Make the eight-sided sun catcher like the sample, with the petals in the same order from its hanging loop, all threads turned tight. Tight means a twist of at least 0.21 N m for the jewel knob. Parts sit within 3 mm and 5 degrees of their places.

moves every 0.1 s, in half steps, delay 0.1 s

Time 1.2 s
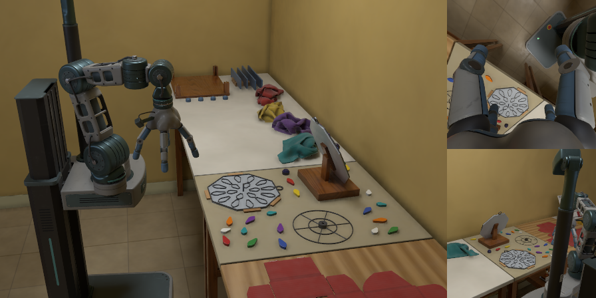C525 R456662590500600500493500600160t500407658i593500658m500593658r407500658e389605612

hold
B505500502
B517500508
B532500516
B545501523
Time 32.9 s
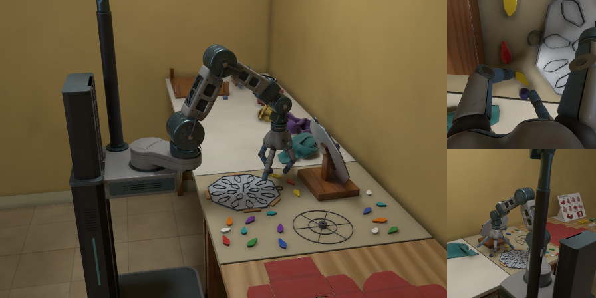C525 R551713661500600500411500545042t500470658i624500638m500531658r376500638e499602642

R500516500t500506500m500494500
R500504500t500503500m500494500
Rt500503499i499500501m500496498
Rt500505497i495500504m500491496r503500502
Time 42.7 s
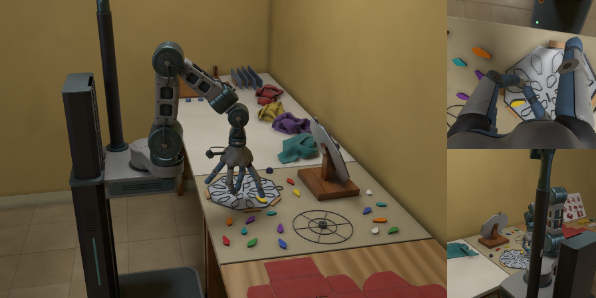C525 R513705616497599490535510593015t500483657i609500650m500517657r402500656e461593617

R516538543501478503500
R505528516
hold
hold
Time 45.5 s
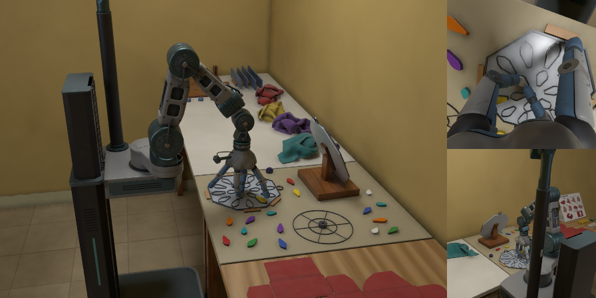C525 R515713622498600493529507595015t500483657i609500650m500517657r402500656e469595618

R500510500514500496500
R500510500511500497500
R500508500508500498500
hold
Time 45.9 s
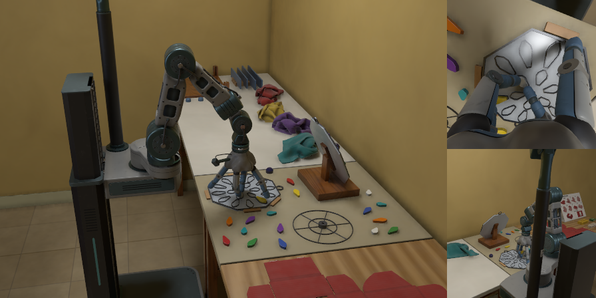C525 R515713622500600500529500596015t500485656i609500650m500518657r402500656e467595616

R500508500
hold
hold
R500500500
R500494500499500502500
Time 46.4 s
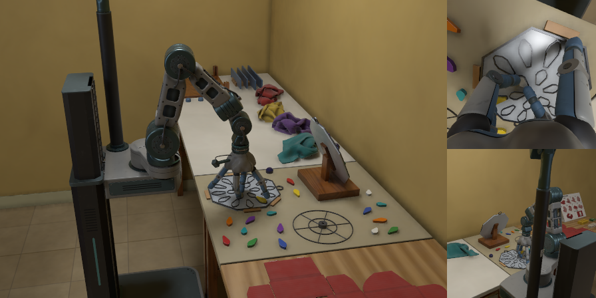C525 R515713622500600501529499596015t500484657i609500650m500518657r402500656e467595616

R500490500488500505500
R500488500478502507500
R499498502483502507500t500501499m500494497
R498508499
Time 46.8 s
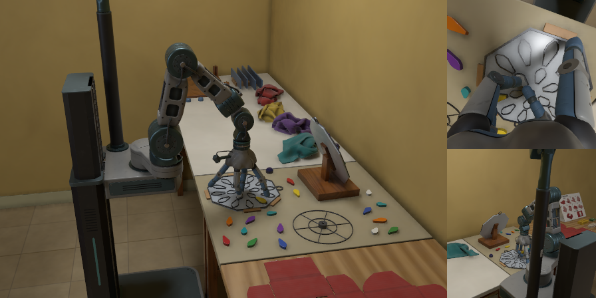C525 R515712622497600491530510595007t500488654i609500650m500514655r402500656e469594619

R499510497500500500500
R500508500504500497500
R500510500508500498500
R499510497511500497500
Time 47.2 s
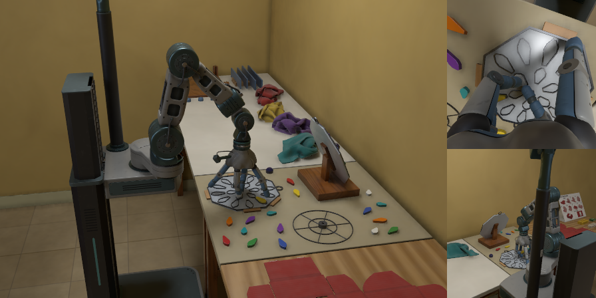C525 R516713623498600495530506595005t500488654i609500650m500512654r402500656e469594618

R498508495511500497500
R498506495509500496500
hold
R499504497
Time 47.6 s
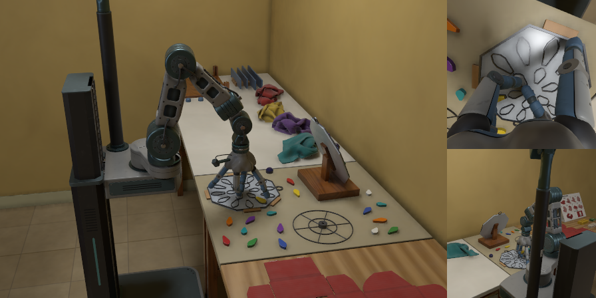C525 R515713622501600501530499595006t500488654i609500650m500513655r402500656e467595616

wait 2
R499502497t500497501i502500499m500498499r498500499
R498500495t500489503i506500496m500507501r488500493
R497494494t500481503i509500493m500517502r485500491
R498486492t500480503m500519502r481500488
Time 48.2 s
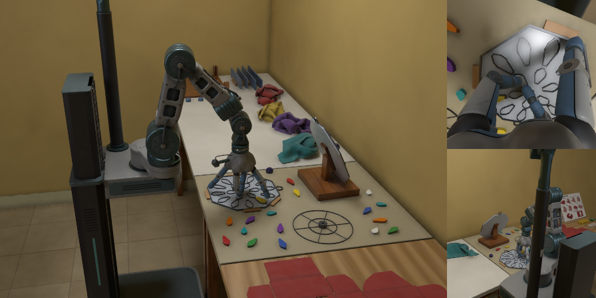C525 R515713622501600501530499595015t500483655i612500648m500517655r396500653e466594616

R496468486500498500500i506500495m500516502r483500488
R494454474500496500500i506500495m500512501
R485460440500488500500i505500495m500505501r494500494
R477474408499480502500i505500495m500501500
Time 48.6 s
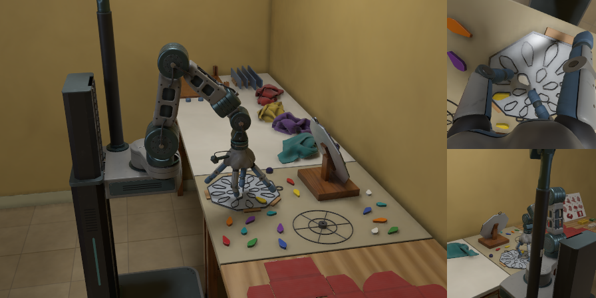C525 R514706617501600501527499596050t500466658i620500642m500535657r378500640e458593613

R472488387499474502500m500498500
R471498385499474502500
R472514387498476499500e491510461
R475526398498478499500
